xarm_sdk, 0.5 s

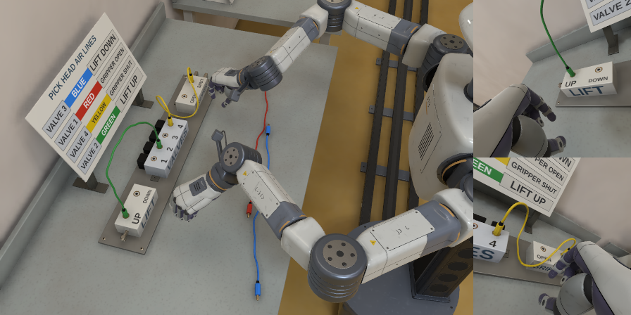R 668 -183 101, 22 -7 -97, 84 -50 22, 14, tips 15 26 124, 15 68 126, 6 43 74, -10 40 66, -22 39 59. L 689 210 101, 17 5 -98, -87 -46 -17, 14, tips 15 -26 125, 15 -67 125, 7 -44 74, -10 -40 66, -21 -39 59. Base. Camera 480 794 1099, 8 -61 -79, -99 -13 -1
right.set_servo_cartesian([667.7, -183.1, 101.0, 167.1, -2.7, 59.8])
right.set_gripper_position(128)
right.move_thumb(15.2, 26.0, 124.1)
right.move_index(15.1, 67.9, 125.5)
right.move_middle(6.3, 43.1, 73.7)
right.move_ring(-9.7, 40.1, 65.9)
right.move_little(-21.7, 39.4, 59.2)
left.set_servo_cartesian([688.7, 209.7, 100.7, -170.0, -2.2, -62.9])
left.set_gripper_position(127)
left.move_thumb(15.5, -26.2, 124.7)
left.move_index(14.9, -67.4, 125.5)
left.move_middle(6.7, -43.6, 74.4)
left.move_ring(-9.8, -40.4, 66.4)
left.move_little(-21.0, -39.1, 59.4)
base.move(0.0, 0.0, 0.0)

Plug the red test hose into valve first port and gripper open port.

right.set_servo_cartesian([616.0, -256.8, 100.2, 168.3, 17.8, 68.2])
right.set_gripper_position(131)
right.move_thumb(15.9, 25.9, 124.1)
right.move_index(14.5, 67.9, 125.4)
right.move_middle(6.1, 43.4, 73.5)
right.move_ring(-9.8, 40.3, 65.6)
right.move_little(-21.2, 39.1, 58.5)
left.set_servo_cartesian([628.6, 175.5, 99.6, -170.3, 18.0, -70.8])
left.move_thumb(15.4, -26.3, 124.7)
left.move_index(14.6, -67.2, 125.4)
left.move_middle(6.6, -43.7, 74.6)
left.move_little(-20.7, -39.2, 59.5)
base.move(0.0, -0.1, 0.0)
